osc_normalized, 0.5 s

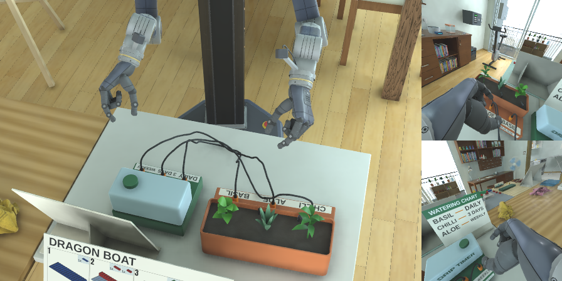R 564 -241 984, 67 27 -69, 39 -92 1, 26, tips 15 18 124, 15 75 125, 6 43 74, -10 40 66, -21 39 60. L 647 157 986, 36 -62 -69, -86 -50 0, 26, tips 15 -18 124, 15 -75 125, 7 -43 74, -10 -40 66, -21 -39 60. Base. Camera 1593 76 2045, -66 -6 -75, -4 100 -5

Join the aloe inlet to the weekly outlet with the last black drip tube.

[-0.003, -0.002, 0.017, 0.000, 0.000, 0.000, 0.46, 0.000, 0.000, 0.000, 0.000, 0.000, 0.000, 0.000, 0.000, 0.000, 0.000, 0.000, 0.000, 0.000, 0.000, 0.000, 0.000, 0.005, 0.003, 0.000, 0.000, 0.000, 0.45, 0.000, 0.000, 0.000, 0.000, 0.000, 0.000, 0.000, 0.000, 0.000, 0.000, 0.000, 0.000, 0.000, 0.000, 0.000, 0.000, 0.000, 0.000]
